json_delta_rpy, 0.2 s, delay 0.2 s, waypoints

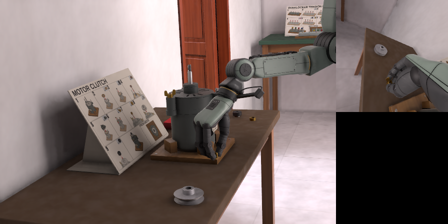R 302 456 64, 0 0 -100, 33 95 0, 8, tips 20 43 148, 31 71 150, 8 68 150, -14 50 69. Camera -480 1599 539, 62 -75 -24, -78 -63 -7

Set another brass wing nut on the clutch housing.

{"arm": {"position": {"x": 24.1, "y": -45.5, "z": 80.0}, "rotation": {"roll": 0.0, "pitch": 0.0, "yaw": 3.8}, "grip": 0.00, "thumb": {"thumb_x": 0.7, "thumb_y": 12.3, "thumb_z": -3.8}, "index": {"index_x": -1.3, "index_y": -5.9, "index_z": -1.8}, "middle": {"middle_x": -0.7, "middle_y": -4.5, "middle_z": -2.4}, "ring": {"ring_x": 0.0, "ring_y": 0.9, "ring_z": -1.8}}}
